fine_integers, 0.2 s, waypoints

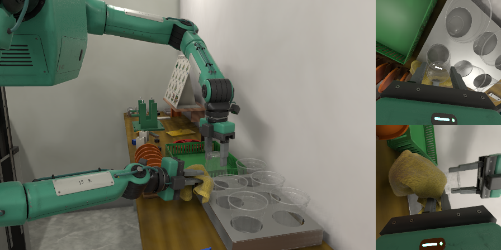R 468 -1 98, 87 46 -17, 15 8 99, 12. L 526 36 136, 0 0 -100, 48 -88 0, 59. Base. Camera 347 -817 452, 11 97 -23, 99 -11 0
46784,-144,9752,10278,17129,14402,1193,52619,3555,13649,30408,7830,7,5889,0,0,0

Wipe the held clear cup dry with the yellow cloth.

45459,-1443,12393,9541,18268,13699,736,52645,3564,13618,30399,7904,-41,5607,32,12,2
